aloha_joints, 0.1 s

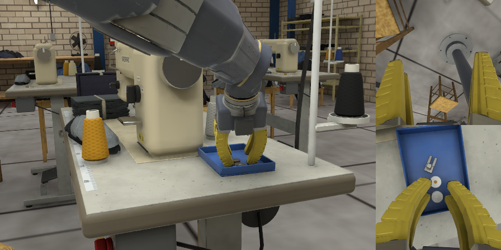R joints 71 1 -69 19 89 -58 -7, 895 -93 856, 43 25 -87, 57 -82 5, 27. L joints 103 50 -93 123 -115 111 -143, 473 235 1120, 0 0 -100, 0 -100 0, 110. Camera 177 -462 1094, 80 56 -20, 57 -82 -2
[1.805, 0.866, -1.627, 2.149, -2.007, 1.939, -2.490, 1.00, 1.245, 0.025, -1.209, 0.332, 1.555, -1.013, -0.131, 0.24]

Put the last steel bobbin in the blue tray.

[1.805, 0.866, -1.626, 2.149, -2.007, 1.940, -2.490, 1.00, 1.251, 0.104, -1.232, 0.520, 1.526, -1.078, 0.022, 0.23]
